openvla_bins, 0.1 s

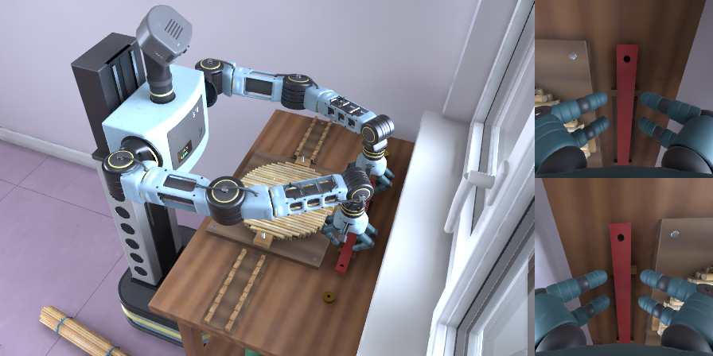R 215 176 1268, 2 72 69, -92 -26 29, 36, tips 19 -26 110, 19 26 110, -19 26 110, -19 -26 111. L 299 30 1418, 2 72 69, 93 23 -27, 36, tips 19 26 110, 19 -26 110, -19 -27 111, -19 26 110. Base. Camera 1048, 1 -71 -70

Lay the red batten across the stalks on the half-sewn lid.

128 129 129 128 128 128 81 128 128 128 128 128 128 128 128 128 128 128 128 128 128 128 128 128 128 81 128 128 128 128 128 128 128 128 128 128 128 128 128 128 128
